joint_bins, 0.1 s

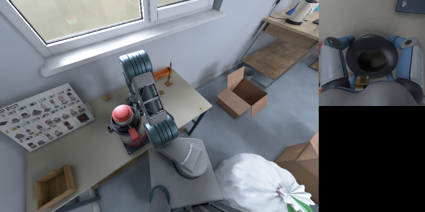R joints -48 28 39 110 0 31 -55, 522 248 31, 0 0 -100, 27 96 0, 123, tips 0 -70 157, 71 0 158, 0 72 158, -72 0 158. Torso joints 584. Base. Camera 9 153 783, 53 -8 -84, -14 -99 0

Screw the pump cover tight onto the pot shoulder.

128 128 119 130 128 135 128 172 128 128 128 128 128 128 128 128 128 128 128 128 128 128 128 128
